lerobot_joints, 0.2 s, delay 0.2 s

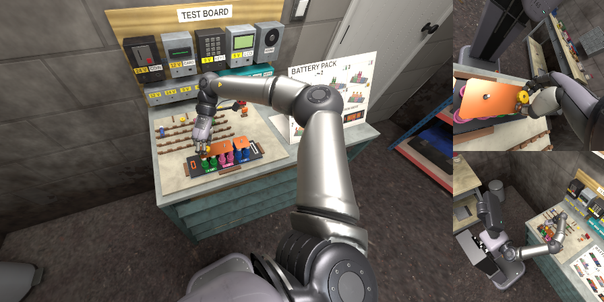R joints 114 39 57 79 148 87 74, 472 -122 947, 1 -1 -100, -69 72 -1, 26, tips 13 20 104, 20 59 105, 5 59 105, -8 34 53. Torso joints 720. Base. Head -25 52. Camera 119 -34 1386, 56 -26 -79, -42 -91 0
{"j1.pos": 114.5, "j2.pos": 38.6, "j3.pos": 57.3, "j4.pos": 79.3, "j5.pos": 148.0, "j6.pos": 86.6, "j7.pos": 74.0, "grip.pos": 32, "thumb_x.pos": 12.7, "thumb_y.pos": 20.2, "thumb_z.pos": 104.2, "index_x.pos": 20.2, "index_y.pos": 59.0, "index_z.pos": 105.2, "middle_x.pos": 4.7, "middle_y.pos": 58.6, "middle_z.pos": 104.8, "ring_x.pos": -8.2, "ring_y.pos": 34.0, "ring_z.pos": 52.9, "t1.pos": 720.0, "forward.pos": 0.0, "left.pos": 0.0, "turn_left.pos": 0.0, "pan.pos": -25.1, "tilt.pos": 52.0}

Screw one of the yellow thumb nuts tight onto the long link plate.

{"j1.pos": 111.3, "j2.pos": 23.5, "j3.pos": 60.3, "j4.pos": 72.4, "j5.pos": 130.5, "j6.pos": 111.3, "j7.pos": 25.3, "grip.pos": 33, "thumb_x.pos": 12.8, "thumb_y.pos": 20.0, "thumb_z.pos": 104.2, "index_x.pos": 20.1, "index_y.pos": 58.6, "index_z.pos": 105.1, "middle_x.pos": 5.7, "middle_y.pos": 59.6, "middle_z.pos": 104.8, "ring_x.pos": -8.2, "ring_y.pos": 34.0, "ring_z.pos": 55.3, "t1.pos": 719.9, "forward.pos": 0.0, "left.pos": 0.0, "turn_left.pos": 0.0, "pan.pos": -25.1, "tilt.pos": 52.0}
